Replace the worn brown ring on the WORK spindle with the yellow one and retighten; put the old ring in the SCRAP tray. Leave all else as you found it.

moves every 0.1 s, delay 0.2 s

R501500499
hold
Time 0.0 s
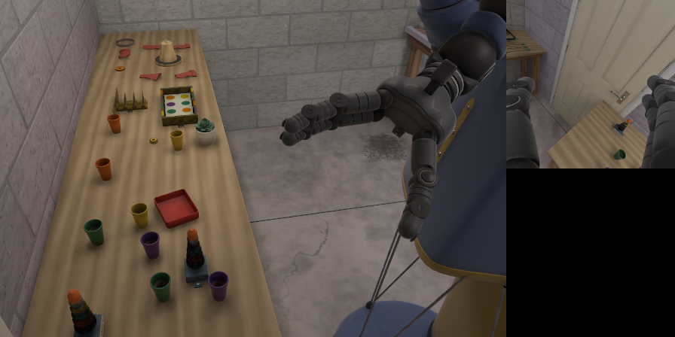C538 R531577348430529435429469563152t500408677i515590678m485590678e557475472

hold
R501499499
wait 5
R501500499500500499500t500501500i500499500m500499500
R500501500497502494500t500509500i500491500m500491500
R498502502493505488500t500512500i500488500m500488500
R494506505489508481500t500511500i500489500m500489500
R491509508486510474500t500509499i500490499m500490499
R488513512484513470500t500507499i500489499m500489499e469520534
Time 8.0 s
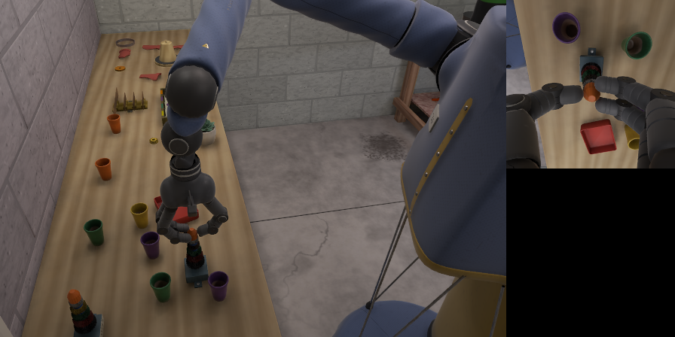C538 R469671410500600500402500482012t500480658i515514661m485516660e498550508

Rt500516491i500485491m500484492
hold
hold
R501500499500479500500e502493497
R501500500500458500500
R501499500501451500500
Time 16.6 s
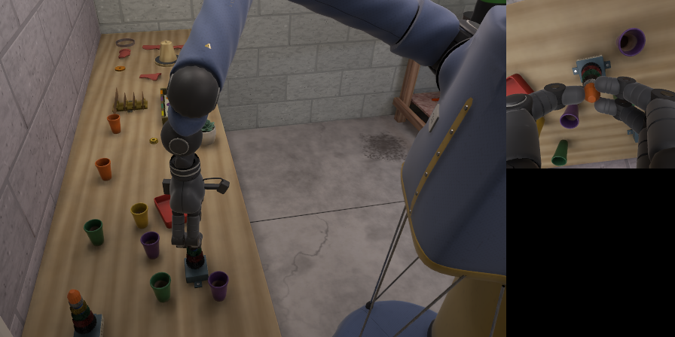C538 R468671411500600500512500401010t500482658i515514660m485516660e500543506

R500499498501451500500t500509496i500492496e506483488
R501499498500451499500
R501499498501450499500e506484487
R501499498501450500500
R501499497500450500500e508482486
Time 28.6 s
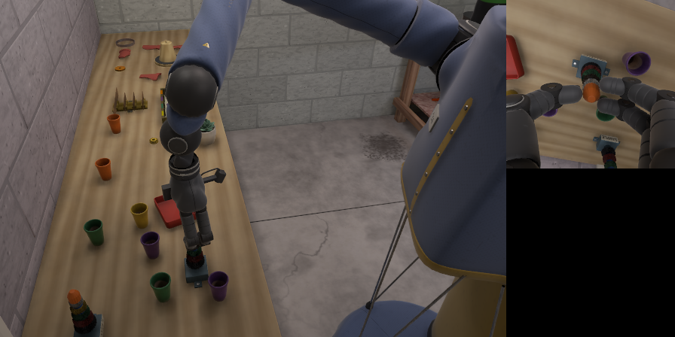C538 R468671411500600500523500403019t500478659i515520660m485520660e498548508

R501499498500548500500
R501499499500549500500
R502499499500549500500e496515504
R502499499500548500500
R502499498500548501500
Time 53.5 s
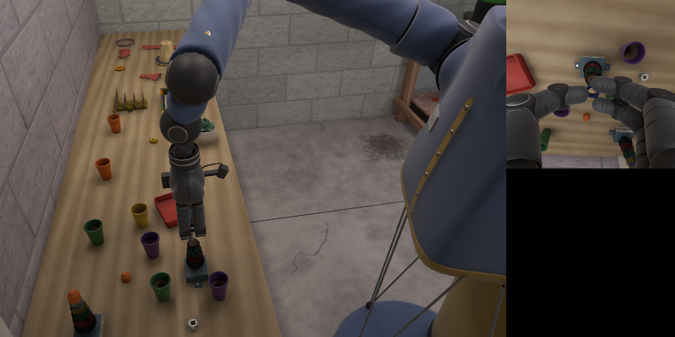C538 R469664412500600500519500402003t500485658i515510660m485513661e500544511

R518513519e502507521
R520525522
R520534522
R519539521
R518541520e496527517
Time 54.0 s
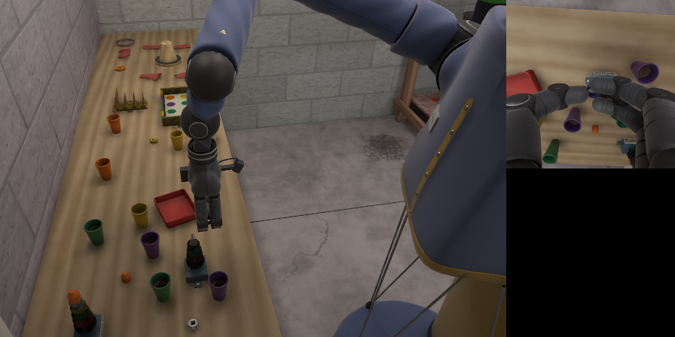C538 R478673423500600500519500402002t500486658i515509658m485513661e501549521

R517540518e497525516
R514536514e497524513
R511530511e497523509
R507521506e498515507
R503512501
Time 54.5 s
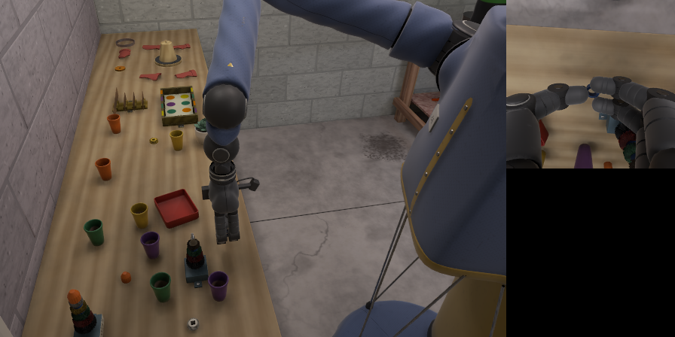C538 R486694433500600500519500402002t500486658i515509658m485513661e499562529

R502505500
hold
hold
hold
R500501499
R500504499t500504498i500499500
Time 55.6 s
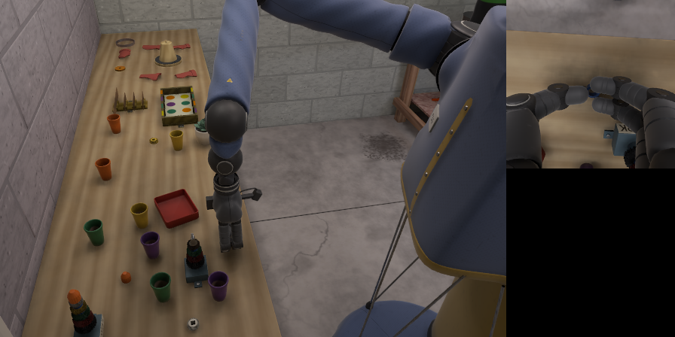C538 R487702434500600500519500402002t500486658i515509659m485513661e498567529

R500501499t500499500i500501500m500501500
Rt500498500i500503500m500502500
R501500499t500496500i500504500m500504500
Rt500495500i500505500m500505500
Rt500495500i500508501m500505500
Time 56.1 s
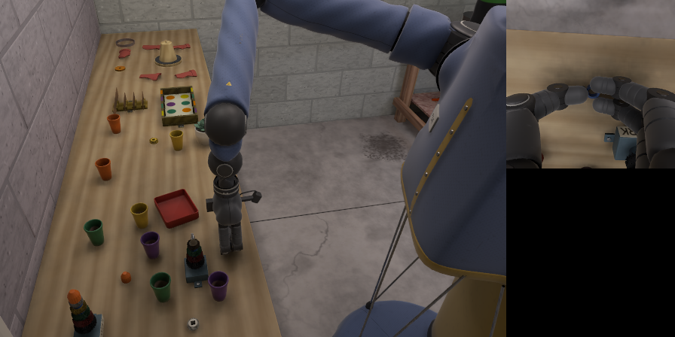C538 R487702434500600500519500402005t500484658i515510658m485514661e498568529

hold
Ri500505501
hold
hold
Rm500500499
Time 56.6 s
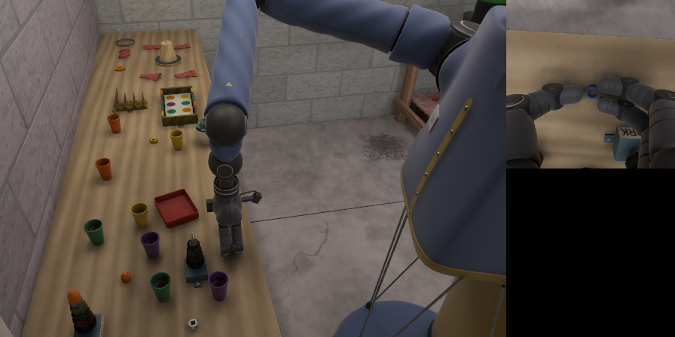C538 R487703434500600500519500402018t500479658i515518660m485520661e498568529

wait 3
R501495499
R500489499
R499479497
R498470495t500496500i500505500m500504500
R494462491t500494500i500508500m500507500e505475496
R490457486e505471492
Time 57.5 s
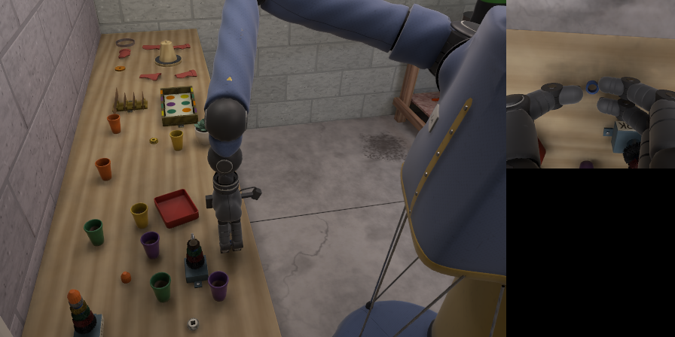C538 R486696433500600500519500402018t500479658i515519660m485520660e499563529

R487454482e504473487
R485456479m500501500e503476485
R481463475e501480479
R478470472e499484475
R478481472
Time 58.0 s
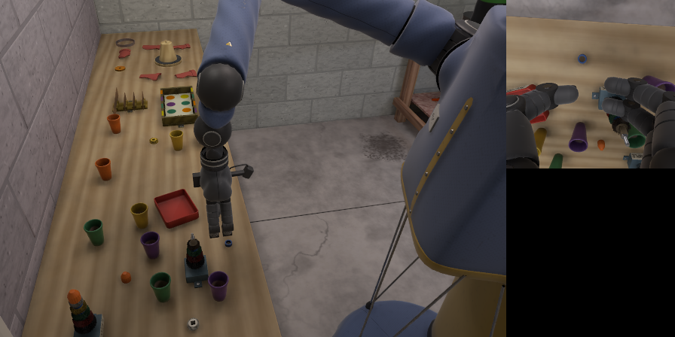C538 R479673424500600500519500402031t500473658i515526660m485526660e501548521

R480490473
R486497480
R491498488
R497499494
hold
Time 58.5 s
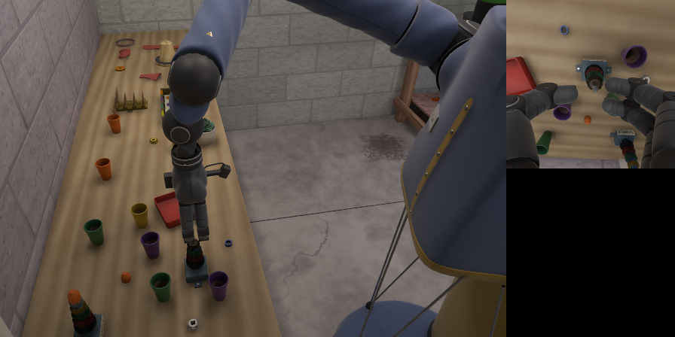C538 R469666412501600500519500402031t500472658i515526660m485526660e499546509

R501499499
hold
hold
R501501499
R501504499
R501509499
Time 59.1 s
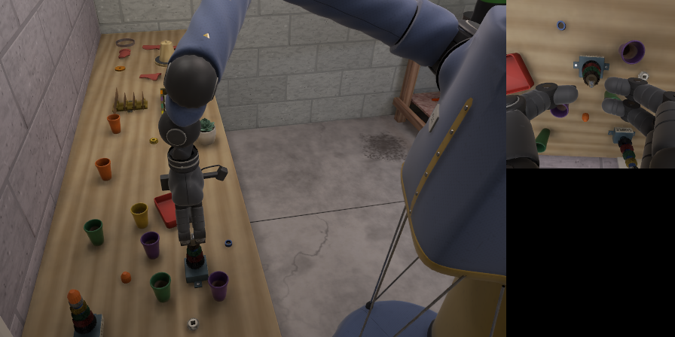C538 R468666411500600500519500402031t500472658i515526660m485526660e499546508

R500513499
R500516499
R501517499
R502517499e496511498
R501514499e497508498
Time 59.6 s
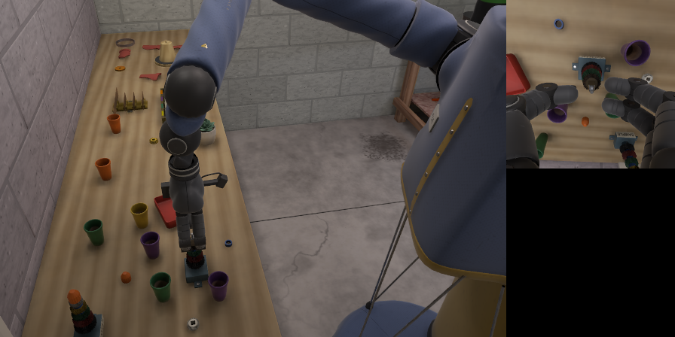C538 R468673411500600500519500402031t500472658i515526660m485526660e497551508

R501509499
R501505499
R501503499
hold
hold
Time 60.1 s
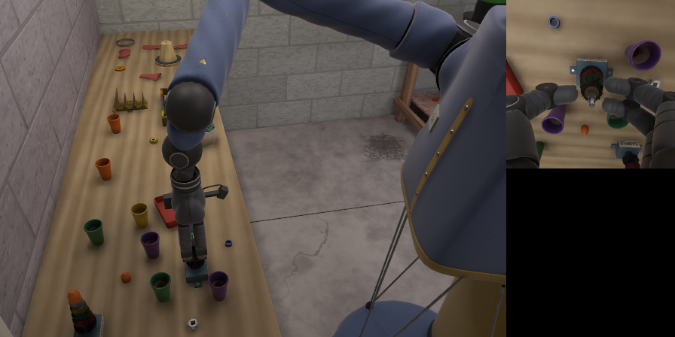C538 R468679411500600500519500402031t500472658i515526660m485526660e496554507

Rt500505500i500496500m500496500
Rt500506500m500495500
Ri500496500
Rt500498500i500496500m500495500
Ri500496500m500495500
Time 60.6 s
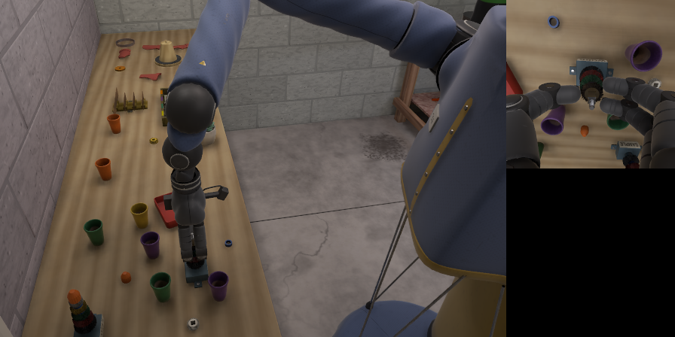C538 R468680411500600500519500402023t500477659i515523660m485522660e496554507

Ri500496500m500501500
Ri500495500m500502500
Rt500501500i500501500m500499500
Rt500503499i500499499m500496499
Rt500505498i500498498m500495498
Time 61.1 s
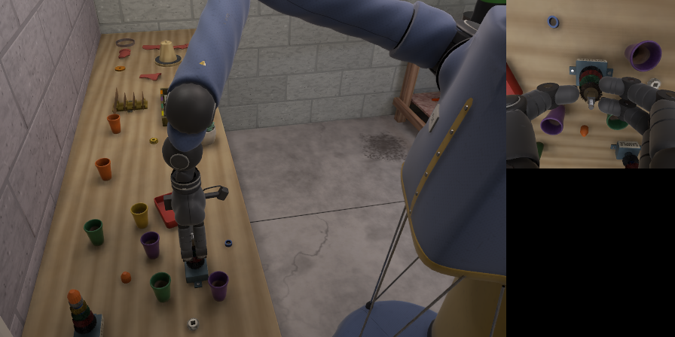C538 R468680411500600500519500402024t500474658i515519660m485522660e496554507

hold
Rt500503499i500497499m500496499
hold
hold
R501496499
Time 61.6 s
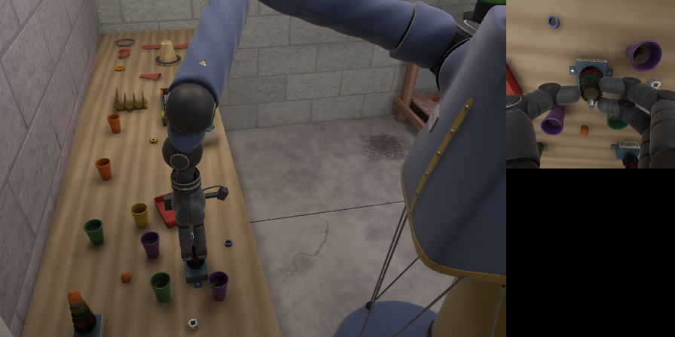C538 R468680411500600500519500402021t500476658i515520660m485520660e496554507

R501493499
R501488499
R501484499
R500479499
R500476500
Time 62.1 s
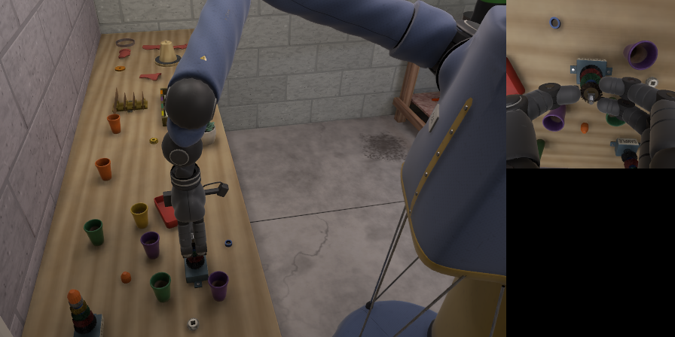C538 R468675411500600500519500402021t500476658i515520660m485520660e497551508

R500475500e506485502
R500477501500499500500e506485502
R497482506501497501500
R494490514501494502500
R489499524501490503500
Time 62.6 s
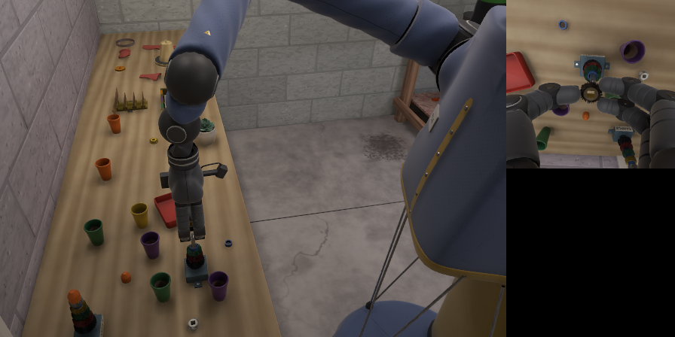C538 R467664412499600500521500402021t500476658i515520660m485520660e500543509

R485508532502487504500
R483515537502485506500
R483518538502484507500t500504499i500497499m500495498e506502525
R482520539503483507500i500496499
R482520539503483506500t500505498m500495497
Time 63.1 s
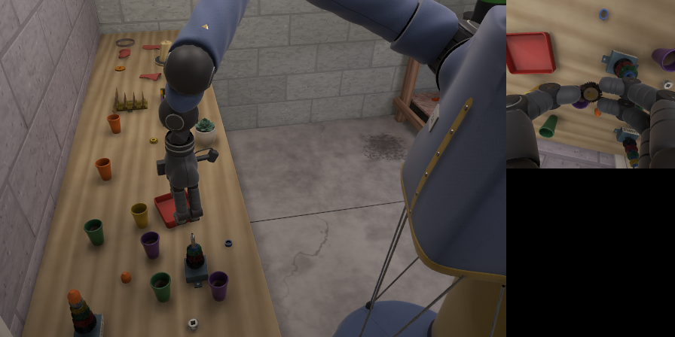C538 R458669430490600501544506411021t500476658i515519660m485520660e503542522

R482521538502483506500m500494497
R482522539502483507500i500496498e507510530
R483522539503484507500e508509530
R483521537502484506500e508512529
R486519531502485506500
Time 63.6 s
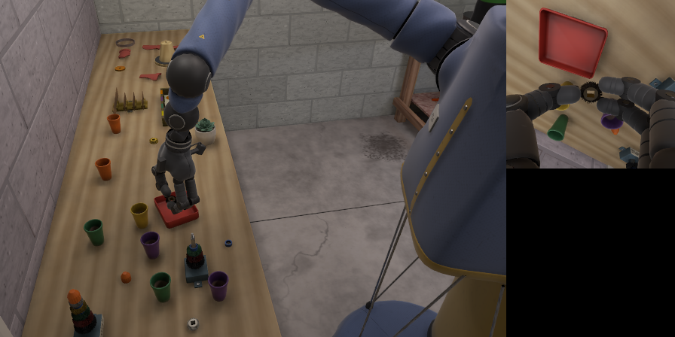C538 R448682452478598501569516430020t500476658i515519660m485519660e507546537

R489517525502488505500
R493513516501491504500
R497508507501495503500
R500504502501498501500t500504499m500495498
Ri500497499
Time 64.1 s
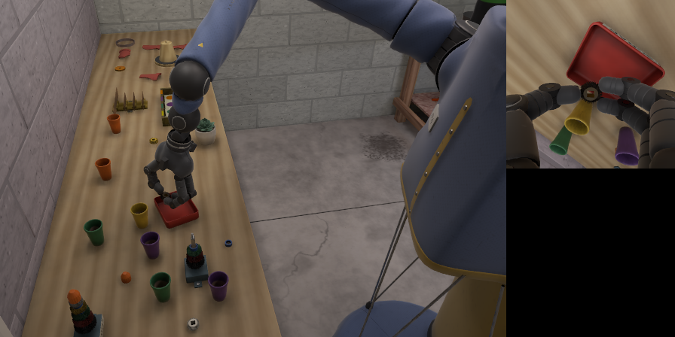C538 R442691464471596498581523446020t500476658i515519660m485519660e510551547

hold
hold
R501500499
R501504499
R501509500
R501512500500501501500
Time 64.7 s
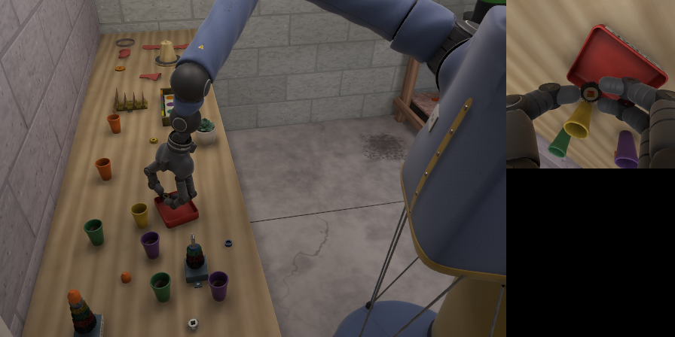C538 R442692464471596498581524446021t500476658i515519660m485519661e509552547

R501513500
R502511499
R501507499
R501503499t500503499i500498499m500496498
Rt500501500i500499500m500499500
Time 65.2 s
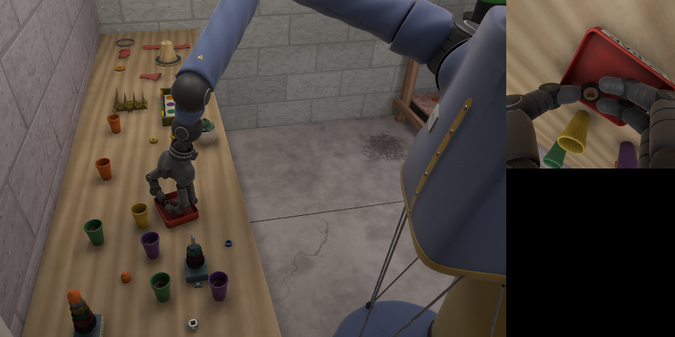C538 R442699465470595498580524445021t500476658i515519660m485519661e508557547

Rt500499500i500501500m500501500
Rt500498500i500502500m500502500
Rt500496500i500504500m500504500
hold
Rt500499500i500504500m500504500
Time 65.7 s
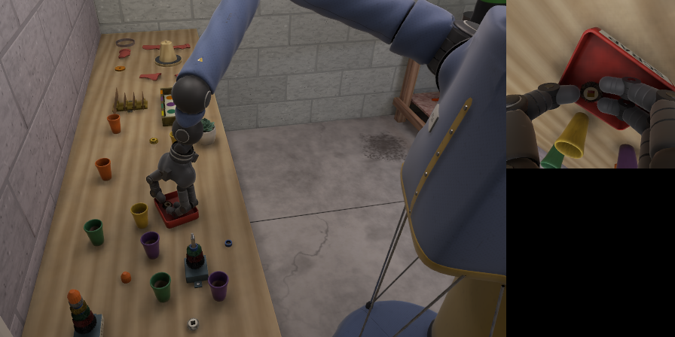C538 R442699465470595498580524445024t500474659i515521660m485521661e508557547

Rt500501500
hold
hold
Rt500501500m500500499
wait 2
R501494499e501497501
R501488499e502493500
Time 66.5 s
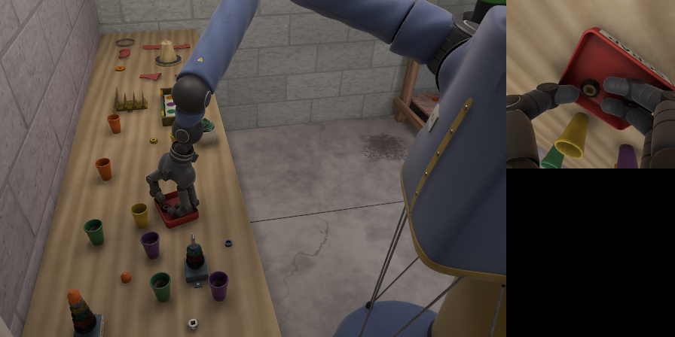C538 R442699465470595498580524445029t500474659i515525660m485525660e508557547

R500478500e505488502
R499469503t500499500i500501500m500501500e509484506
R497466512499502501500e514483514
R494468522499504503500
R491476534499506505500t500499500
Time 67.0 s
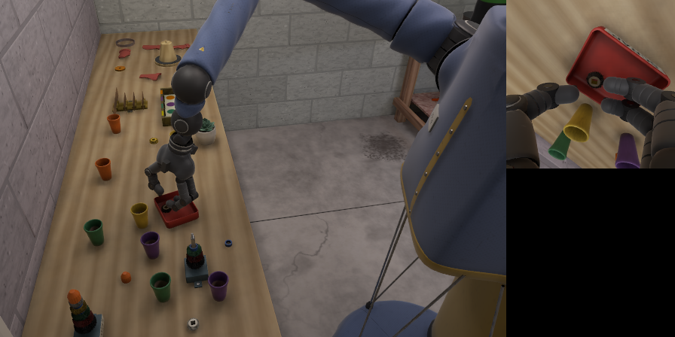C538 R441689466470595498580524445029t500473659i515525661m485525660e512549550

R487483543499508506500
R486491549498508504500e520513537
R485495550499508502500e519522539
R485500551499509501500e516521532
R484503551499509501500e515514525
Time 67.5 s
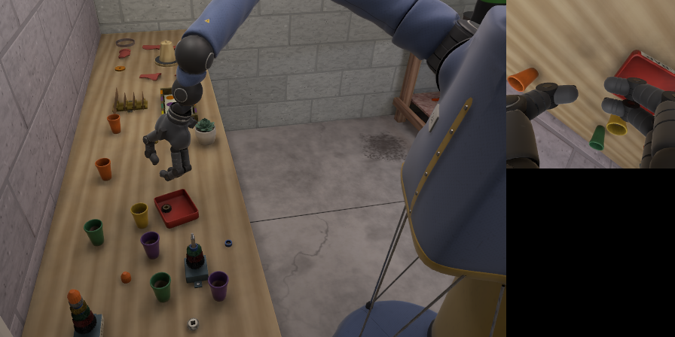C538 R435679488462593500570528435031t500472659i515526661m485526660e523551569

R484503550500509501500e514511521
R484503552500509501500e513512519
R485504551500509501500e512521521
R485504551500509500500e511526521
R484504552498509494500
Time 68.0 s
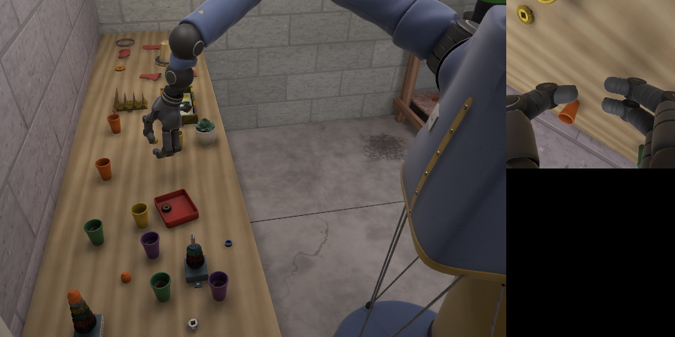C538 R425682517462592504558527423031t500472659i515526661m485526660e531558581

R483505550497508489500
R483507546497509487500
R486513540497509486500
R489518529496508486500
R493522518497507487500
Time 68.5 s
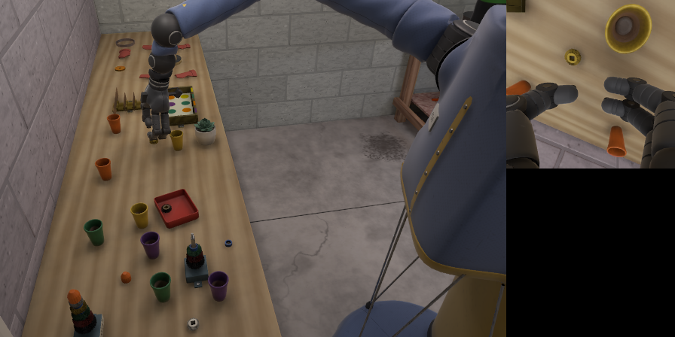C538 R416686545479598504548514413031t500472659i515526661m485526660e527566580

R497519508498505489500e472516470
R499513501499503492500
R500505499
R502501499500500499500
hold
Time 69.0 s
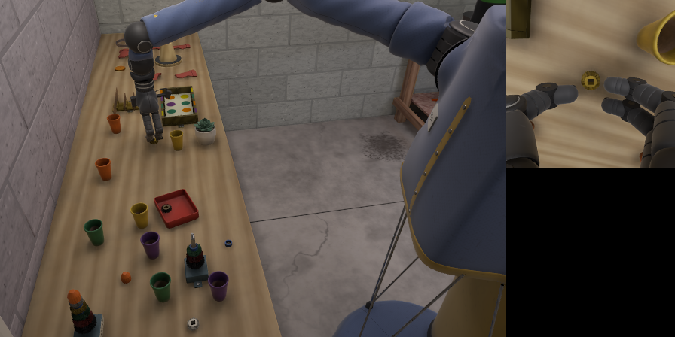C538 R414697552500600500541500409031t500472659i515526661m485526660e517573569

hold
hold
hold
hold
R501498498
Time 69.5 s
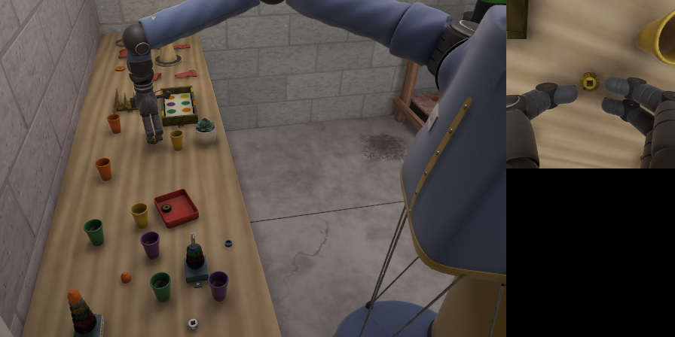C538 R414697552500600499541500409031t500472659i515526661m485526660e517573568

hold
hold
hold
R500498499500498500500
R501498500500494500500
R501499500500489500500
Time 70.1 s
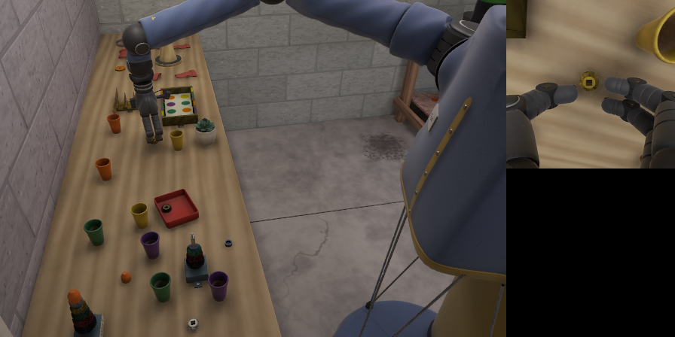C538 R414697552500600500542500409031t500472659i515526661m485526660e516573568

R502499500500485500500
R502499499501483500500
R501499499501482500500
R501500499500481500500e498508499
R501499500500482500500
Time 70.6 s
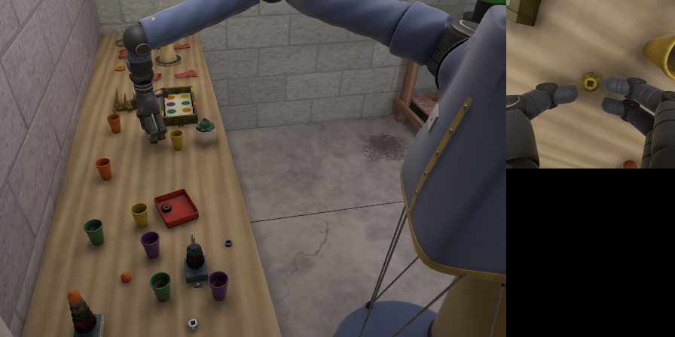C538 R414697552500600500563500422031t500472659i515526661m485526660e516571567

R502500501500482500500
R501499499500481500500
R501500499500481501500e498509500
R501499499500482501500e499511502
R502500501500482500500
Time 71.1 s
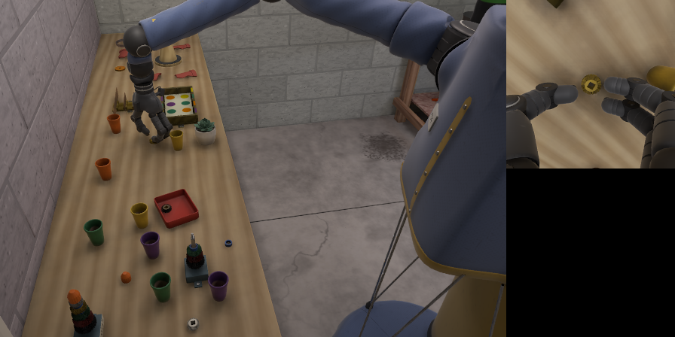C538 R414698553500600500587500450031t500472659i515526661m485526660e516572568

R502500500500482500500
R501500499500481500500e496505496
R501500499500481500500e497511499
R501502499500482500500
R502503500500482500500
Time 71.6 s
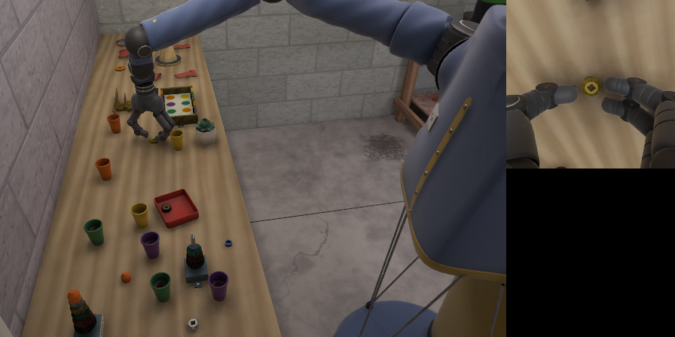C538 R414699553500600500599500483031t500472659i515526661m485526660e517573568

R501502499500481500500e496506496
R501502499501481500500e498511499
R501503499501482501500
R500503499500482500500
R500502499500482500500
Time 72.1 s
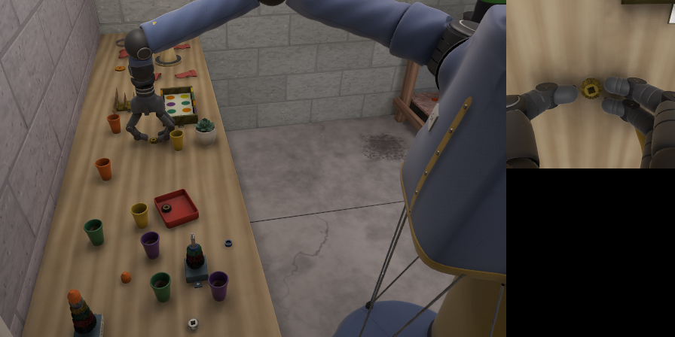C538 R415701553500600500598500519031t500472659i515526661m485526660e516575569

R501502499500484500500e497509498
R501501499500488500500
R501501499500493500500e498510499
hold
R502499499500499500500
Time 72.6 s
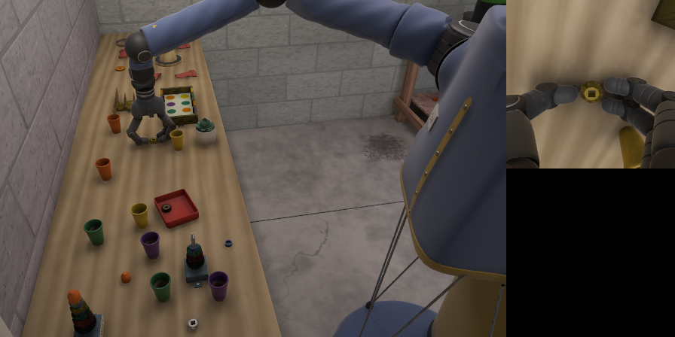C538 R414703553500600500589500546031t500472659i515526661m485526660e516576568

R501498499
Rt500506500i500495500m500495500
hold
Ri500495500m500495500
Rt500498500i500495500m500495500
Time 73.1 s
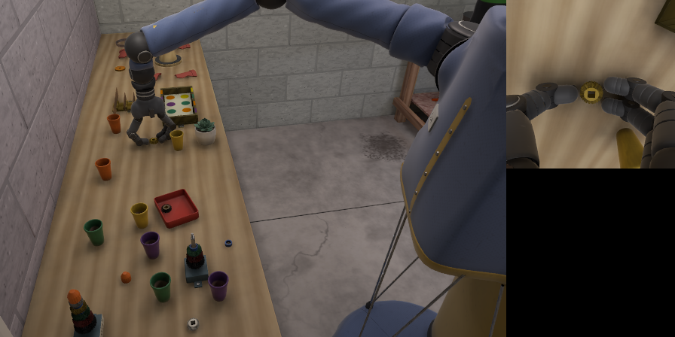C538 R415703553500600500588500548026t500475659i515524660m485524660e516576568

Rt500499499i500499499m500499499
Rt500502498i500498499m500498499
Rt500505497i500498498m500498498
Rm500498499
Rt500505499i500496499m500497499
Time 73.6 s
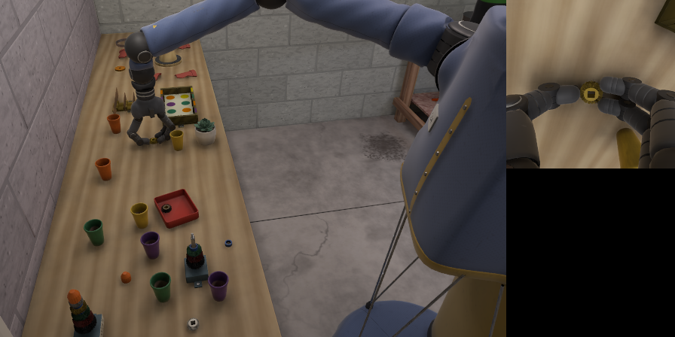C538 R415703553500600500588500548022t500476658i515521660m485521660e516577568

hold
Rm500496499
Ri500496498
hold
R501497499
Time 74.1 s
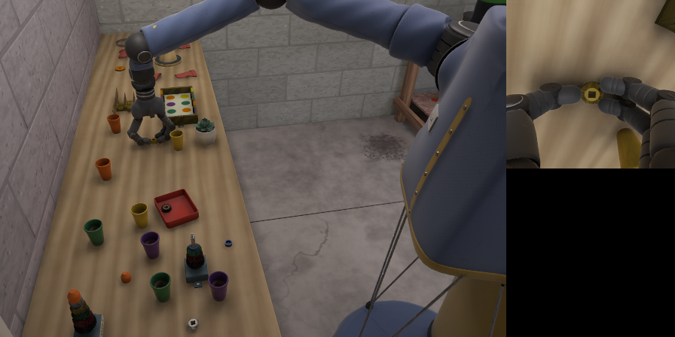C538 R415703553500600500588500548021t500477658i515521660m485521660e516576568

R501493499
R501486499
R501477499
R501467499
R502459498500501500500
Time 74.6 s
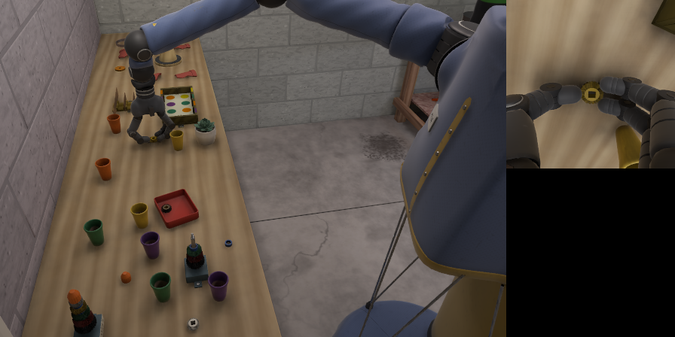C538 R415700553500600500588500548021t500477658i515521660m485521660e517573569

R504457492500503500500
R507460483500506500500
R510468473500509500500
R514478464500513499500
R516484457500517499500
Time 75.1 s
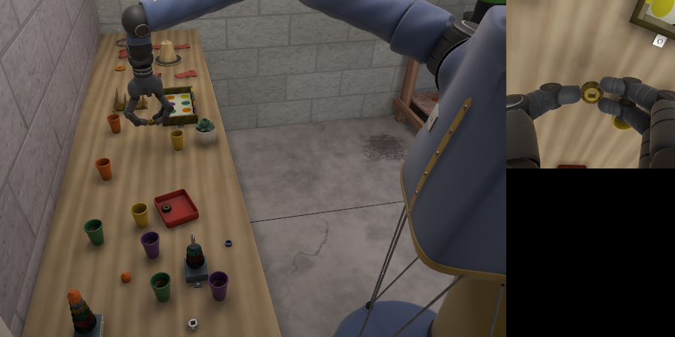C538 R416679548499600499591501542021t500477658i515521660m485521660e521563571

R517487453500518499500e497487491
R518489452500518499500e496485489
R519489450500518500500e495492490
R519492451500518500500e495488487
R518494452499518499500e493491486
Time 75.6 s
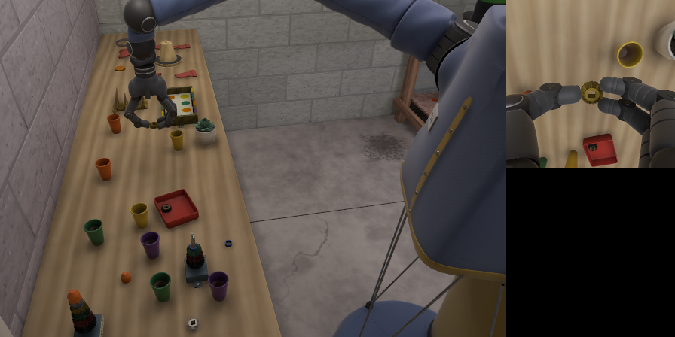C538 R425672524499600500599501510021t500477658i515521660m485521660e521556568

R518494452499518499500e491500488
R518496451499518500500e491496485
R518496451500518500500e491489480
R519495451500518500500e489495481
R519497450499518500500e488503483
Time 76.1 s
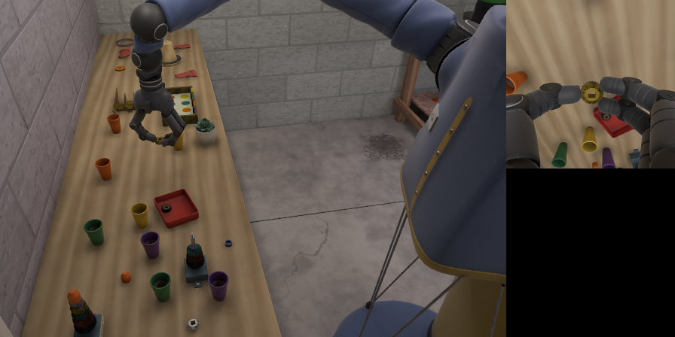C538 R435670498499600500597501476021t500477658i515521660m485521660e517550559

R519497450499518499500e488503482
R519497451499518499500e489493476
R518496451500519500500e489491474
R519496451500518500500e487500475
R519497450499518500500e486505476
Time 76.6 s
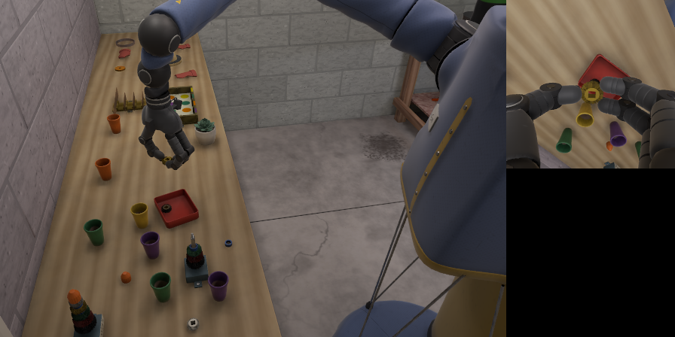C538 R445668471500600500583500444021t500477658i515521660m485521660e512547547

R518497451499518500500e487503474
R518497452499518500500e490492468
R519497450499518500500e490492466
R519495450500518500500e488500468
R518496451500518500500e487506469
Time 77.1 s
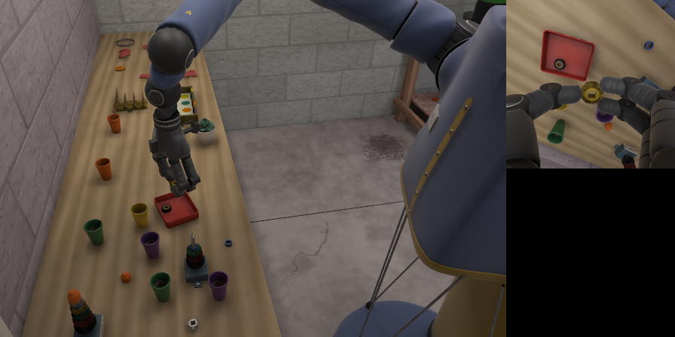C538 R455667444499600500559500419021t500477658i515521660m485521660e506544531

R518497451499518500500e488508469
R517497454499517500500e492500467
R516498460500515500500e496490466
R512497469500512500500e497493473
R508497480499507500500e497501486
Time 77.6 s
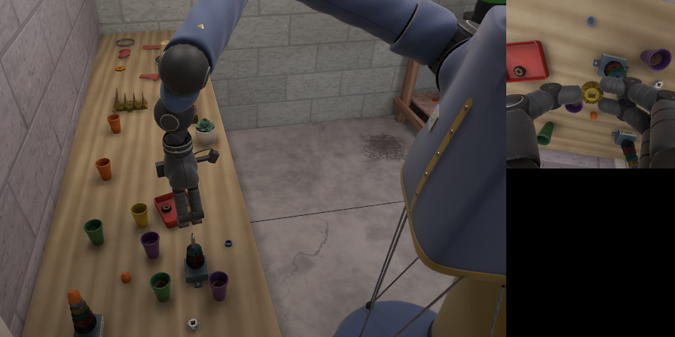C538 R465666418499600500529500404021t500477658i515521660m485521660e501543511

R504499489499504500500e498503495
R502499496
hold
hold
hold
